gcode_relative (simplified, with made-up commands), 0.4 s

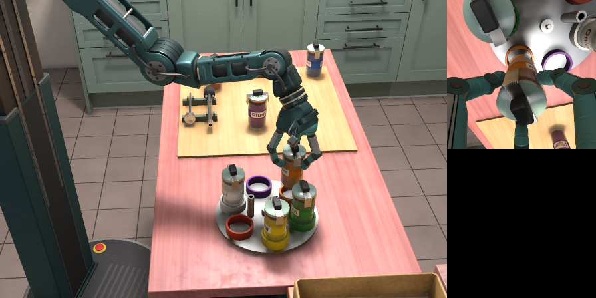R 641 -47 135, -1 1 -100, -87 49 1, 45, tips 0 -30 151, 27 16 151, -27 15 151. Base. Camera 721 -1075 962, -19 77 -61, 97 23 -2

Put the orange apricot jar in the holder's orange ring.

G91 G1 X3.9 Y-3.2 Z-6.3 A0.0 B0.1 C0.4 S30.5
